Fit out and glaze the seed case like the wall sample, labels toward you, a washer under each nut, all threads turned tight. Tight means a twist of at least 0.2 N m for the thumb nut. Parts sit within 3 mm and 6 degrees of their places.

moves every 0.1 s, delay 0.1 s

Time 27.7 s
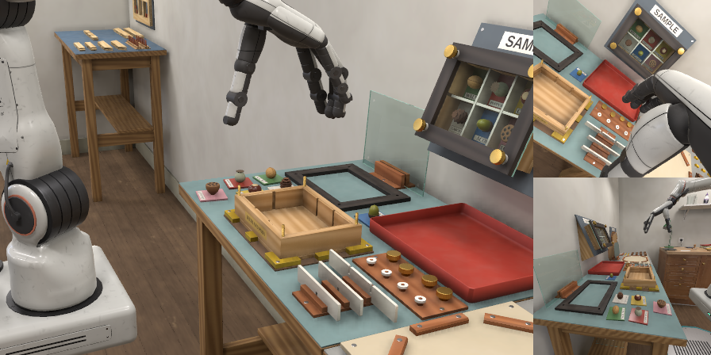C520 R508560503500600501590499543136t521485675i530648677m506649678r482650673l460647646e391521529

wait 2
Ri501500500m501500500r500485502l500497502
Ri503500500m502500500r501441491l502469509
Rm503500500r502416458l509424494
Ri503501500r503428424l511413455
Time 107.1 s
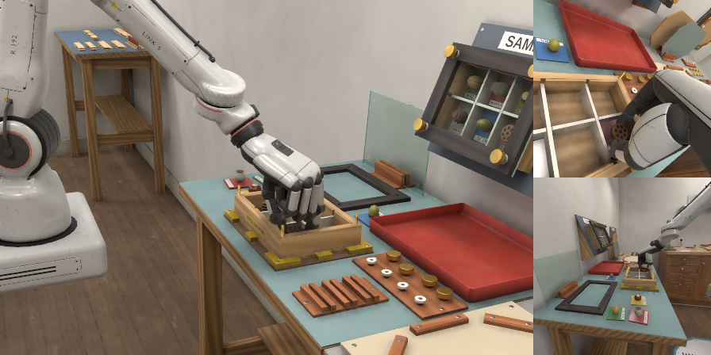C520 R517627539505600499592495462012t522544676i522589678m509564589r485561580l469559573e401499546

Rt500502499i500498499
Rt500499500i500501500
Rt500498500i500501500
Rt500498500i500502500
Rt500497500i500503500
Rt499496500i499504500
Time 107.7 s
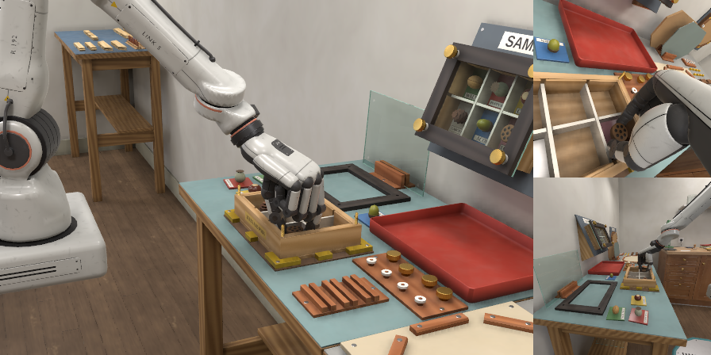C520 R517627539505600499592495462013t522543676i522590678m509564589r485561580l469559573e401499546

Rt499495500
Ri499505500
Rt499494501
Ri499506501r501500500l499500500
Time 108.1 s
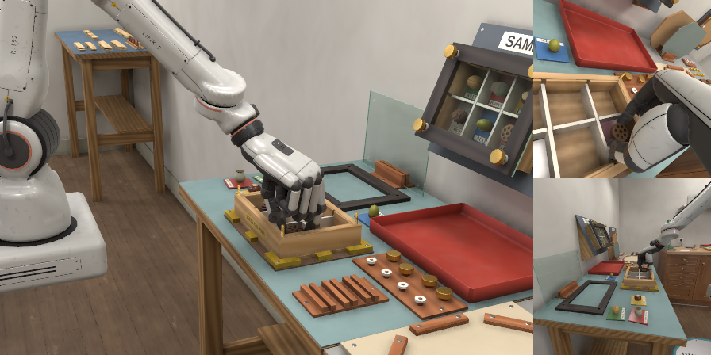C520 R517627539505600498592495462014t522542676i522590677m509564589r485561580l469559573e401499546

Rt499494501i499507501
R499499499t499493501
R499491499i499508501
R500481499t499492501r499500500l501500500
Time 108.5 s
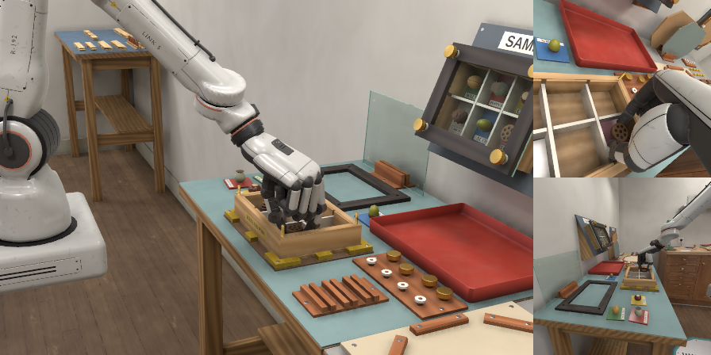C520 R517626539504600498592495462015t522541676i522591677m509564589r486561580l468559573e401499546

R500468502i499505501
R499461509t500501500i500500501m500500502r499499501l501499501
R497470526t500504500i500497500m500499506r500498505l501498505
R495483542500500501500t500505500m500499508l501499505
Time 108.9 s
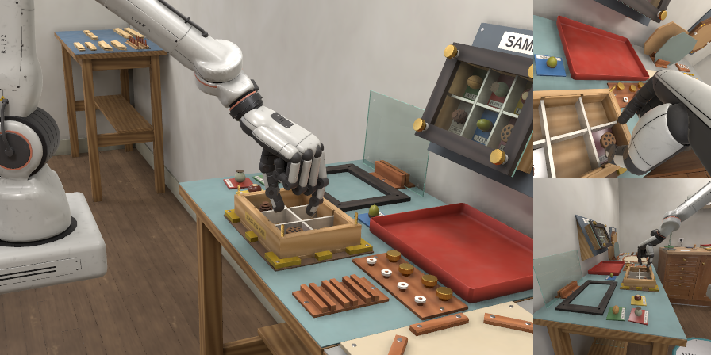C520 R516613542506600498592494462024t521535677i521598679m509564590r486560580l468559573e393498546

R495494550i500497499m500500507r501496506l501499505
R494499551501501501500m500501506r500498508l500500504
R494500553i500498500m500501505l500500504
R494500552501500502500r499501505l500500502
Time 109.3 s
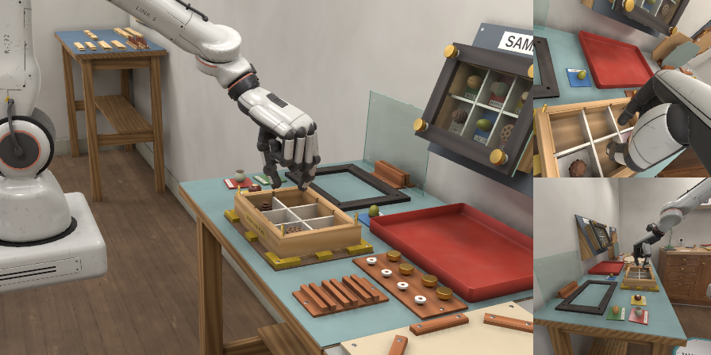C520 R514610564505600498592495461019t521539677i521595678m509563599r486556590l469557580e391498546

R494501553i500499500m500500503l501500502
R495500552m499500503r500500502
R494500552502500501500l501499502
R494500551m500499502
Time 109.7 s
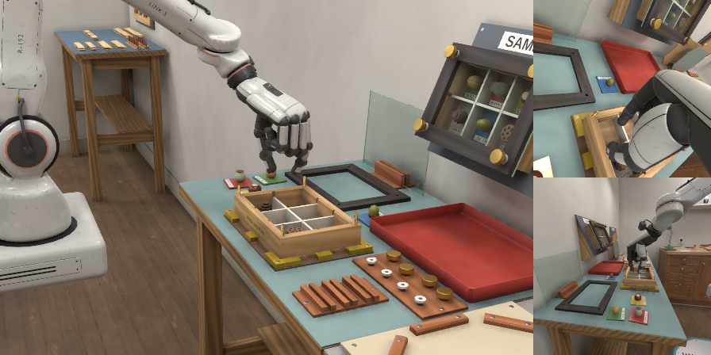C520 R512610587503600498592496460018t521539677i522594678m509563603r486557593l469557582e397499550

R494500552m500499502
R494500552501500502500l500499501
R494500552
R495500552l501499501
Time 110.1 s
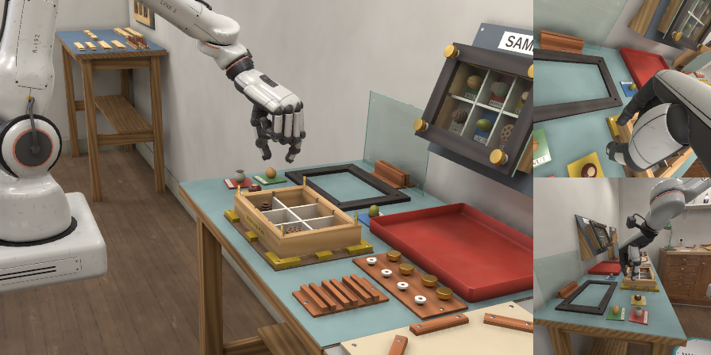C520 R509610610502600499591498460018t521539677i522594678m509562605r486557594l469556584e404500558

R494500551
R494501549502500501500
R495507540
R497514531
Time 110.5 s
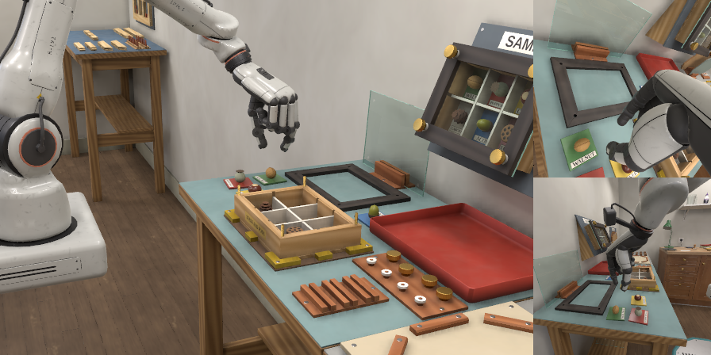C520 R507611633501600500591499459018t521539677i522594678m509562605r486557594l470555584e411504569

R498521517
R499526506
R499524499
R500518498
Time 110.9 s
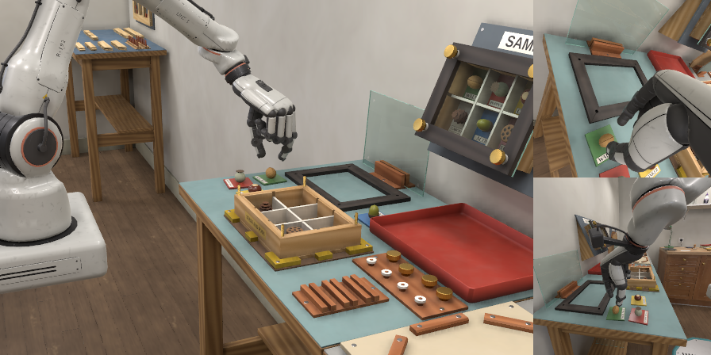C520 R506621640500600500592500460018t521539677i522594678m509562605r486557594l470555584e415508577

R500508498
hold
Ri500499500
hold
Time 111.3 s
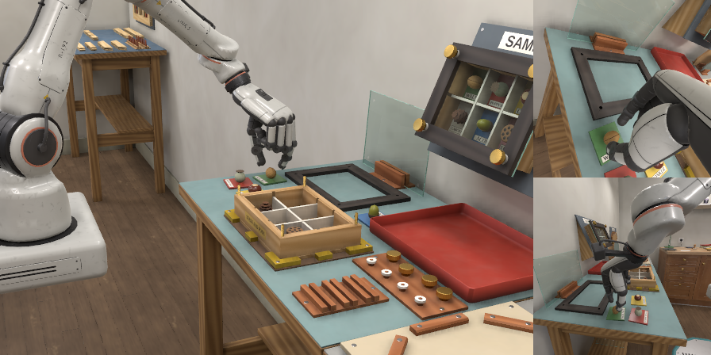C520 R506624640501600501592500460018t521539677i522594678m509562605r486557594l470555584e416509579

hold
Rm499500500
R499498498
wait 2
Ri501500500
hold
Rm499500501
R499503498t500498500i500502500
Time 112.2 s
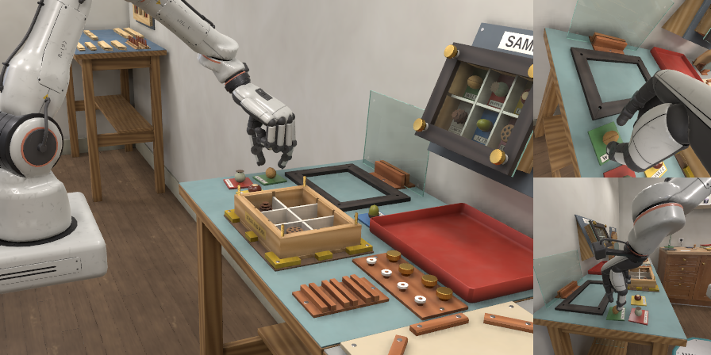C520 R506624639501600501592500460017t521539677i523594678m508562605r486557594l470555584e416509578

R499511498500500501500
R499516499t500498500i500502500m499500500
R500515499
R499510499
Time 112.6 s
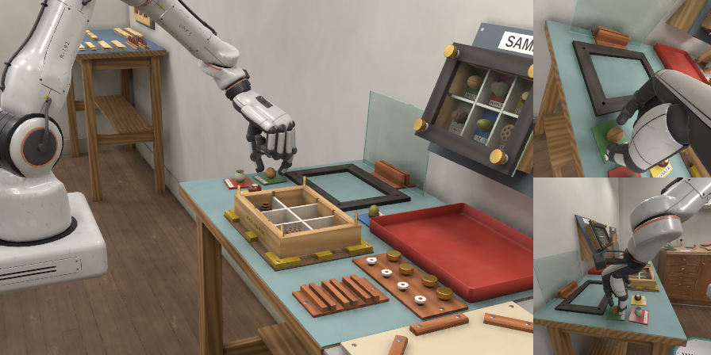C520 R506630639499600500591501460020t521537677i524595678m507562606r486557594l470555584e417510580

Ri500501500
R499501499
hold
Ri500502500
Rt500507500i500496500
Rt500512500i500490500
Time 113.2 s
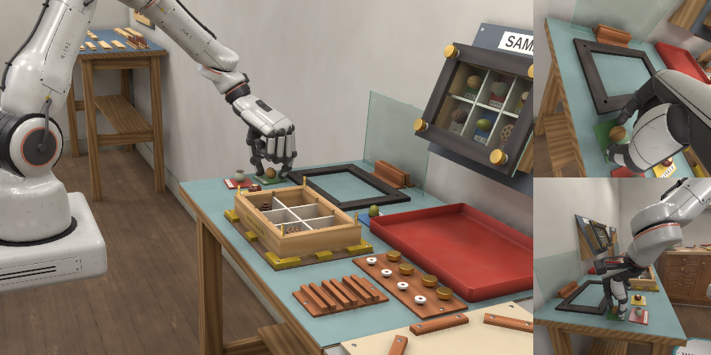C520 R506631639500600501591500459020t521537677i524595678m507562606r486557594l470555584e418511581

Rt500513500m501500500
Rt500501499i499495499
Rt501503498i499500498m501500499r500501499l500500499
Rt501507497i499496497m501500495r500500496l500501497
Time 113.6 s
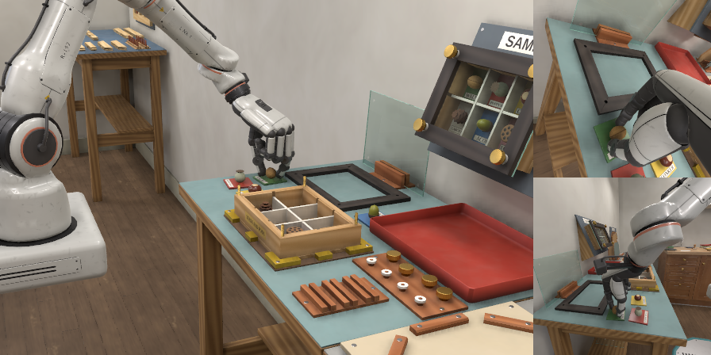C520 R506631639500600501592500460010t521544678i524589679m508562606r486557594l470555584e418511581

Rt502510497i500494498l501501496
Rt501509498m501500495r500500496l501501496
Ri500494499m501500495r500500496l501501496
Rr500500496
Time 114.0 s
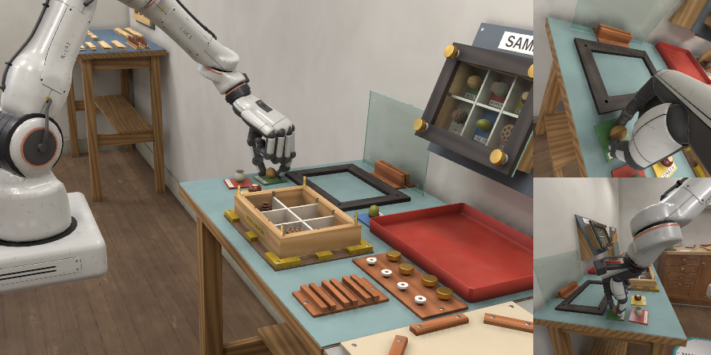C520 R506631639500600501592501460010t521544676i523589677m509562601r486557590l470556580e418511581

Rm500500496r500501496l500501497
Rm500500496r500501496l500501497
hold
R499496498m500500496r500501496l500501497
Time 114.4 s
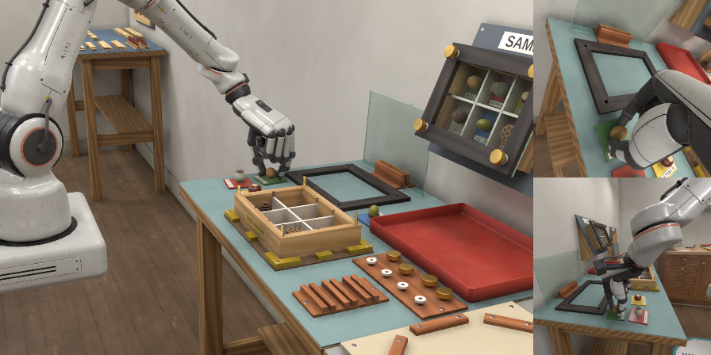C520 R506631639500600501592500460010t521544676i522589677m509562595r486557585l470558576e418511581

R499488498m500500496l500501497
R500476499t501509498i501492498m500501496r499501497
R500465499
R501460494t500509498m500502498r499502499
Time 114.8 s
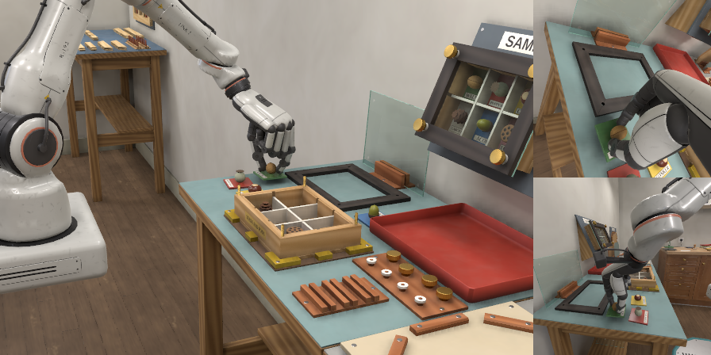C520 R506626639500600501592500460010t521545676i522590678m510562590r486558581l469559573e417510579

R503460484
R506469472500501500500
R508484460r500502499
R510496452500501500500
